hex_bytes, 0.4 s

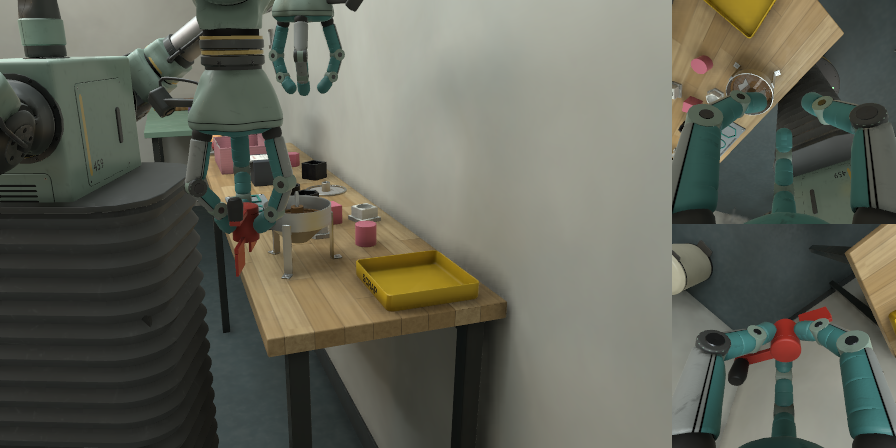R -99 169 558, -1 100 0, 79 0 62, 21, tips 0 -17 146, 16 10 146, -17 10 146. L -46 57 872, 0 100 0, -5 0 -100, 39, tips 0 28 146, 24 -14 147, -24 -14 147. Base. Camera 395, -1 30 95, 100 2 0

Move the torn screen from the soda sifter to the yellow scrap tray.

7FF8008097FA809800F4D8008008008008008008008008007DE77E8878127F9839BA38008008008008008008008008008037F57FE
